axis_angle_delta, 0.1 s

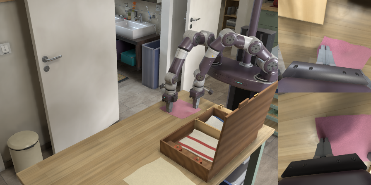R 527 -177 14, 1 0 -100, -100 0 -1, 4. L 366 -90 14, 1 0 -100, 100 0 1, 3. Base. Camera 1706 781 953, -61 -64 -47, -72 69 0

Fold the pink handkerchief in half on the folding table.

right position: 0.0 0.0 -0.2; gripper: 0.7
left position: -0.9 -0.4 -0.2; rotation: -0.39 0.90 -0.18 0.2; gripper: 0.7
base: 0.0 0.0 0.0
